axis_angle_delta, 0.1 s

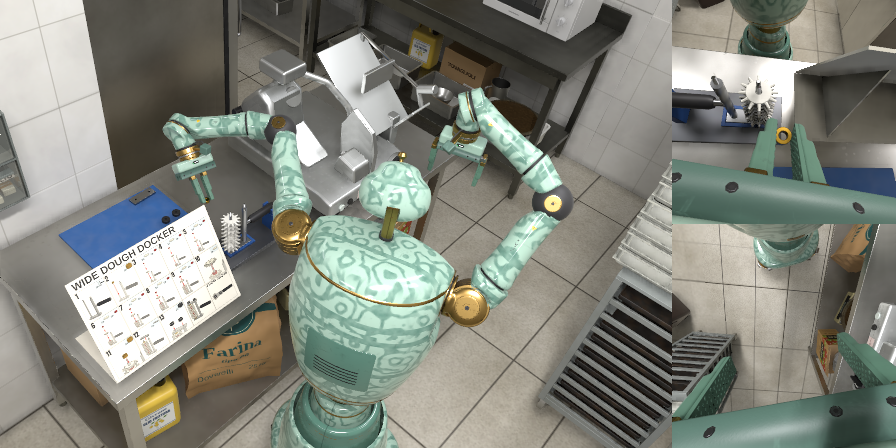R 337 -85 459, 0 0 -100, 0 100 0, 110. L 159 557 208, -31 -59 -75, -89 46 1, 16. Base. Camera -979 -215 1498, 67 22 -71, 40 -91 11

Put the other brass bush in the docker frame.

right position: 0.0 0.0 0.0
left position: 0.2 -3.7 0.4; rotation: 0.01 -0.04 1.00 6.4; gripper: 1.3
base: 0.0 0.0 0.0
